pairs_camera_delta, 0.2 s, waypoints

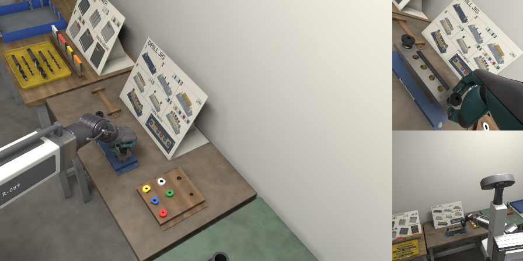R -262 63 1292, -8 70 71, 65 -51 57, 34, tips 15 23 122, 24 71 123, 6 71 123, -8 29 72, -18 31 63. Base. Camera 1093, 9 -68 -72

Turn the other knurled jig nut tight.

position x=+1 y=-1 z=+0 rotation rx=+4.5 ry=-32.6 rz=-33.6 grip=-1 thumb thumb_x=+0 thumb_y=+0 thumb_z=+0 index index_x=+0 index_y=+1 index_z=+0 middle middle_x=+0 middle_y=-1 middle_z=+0 ring ring_x=+0 ring_y=+2 ring_z=+6 little little_x=+0 little_y=+1 little_z=+5 | base forward=+0 left=-1 turn_left=+0.0
